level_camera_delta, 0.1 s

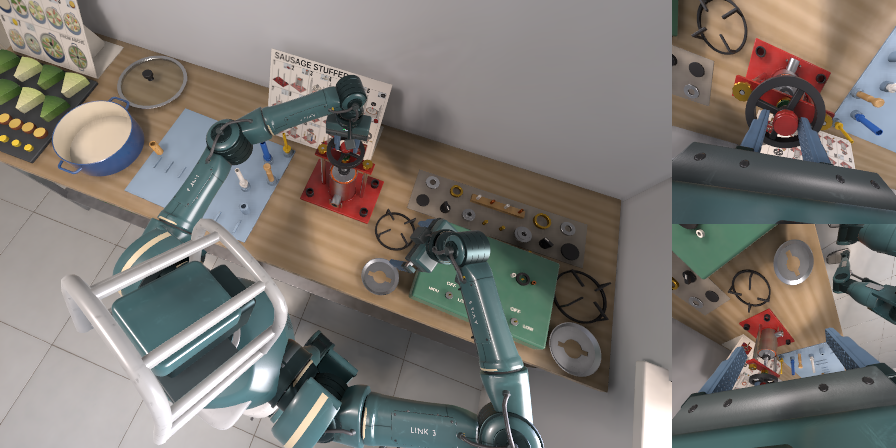R 190 755 238, -27 91 33, -62 10 -78, 110. L 44 800 543, 0 100 0, -98 0 22, 41. Base. Camera 1081, 2 93 36, 100 -2 0

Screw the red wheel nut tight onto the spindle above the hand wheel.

R500500500 L500500500500440501500 B500500500
